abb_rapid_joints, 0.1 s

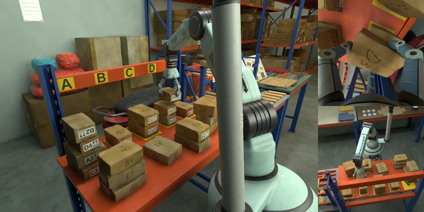R joints 23 27 79 4 66 -15, 503 -210 206, -1 0 -100, 99 -15 -1, 93, tips 0 -54 147, 48 27 147, -48 27 147. Torso joints 239. Base. Camera -238 573 545, 68 -63 -37, -68 -73 -2
MoveAbsJ [22.7,26.7,78.9,3.8,66.5,-15.2], vmax, fine, tool0;
g_MoveTo 93.2;
Set_thumb [0.0,-54.1,146.9];
Set_index [48.0,26.9,146.8];
Set_middle [-47.6,26.9,146.8];
Set_torso [239.1];
Set_base [0.0,0.0,0.0];

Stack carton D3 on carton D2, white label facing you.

MoveAbsJ [20.7,30.5,76.0,3.5,64.8,-21.2], vmax, fine, tool0;
g_MoveTo 78.3;
Set_thumb [0.0,-46.2,146.6];
Set_index [36.1,21.1,146.5];
Set_middle [-35.9,21.1,146.4];
Set_base [-0.1,0.0,0.0];
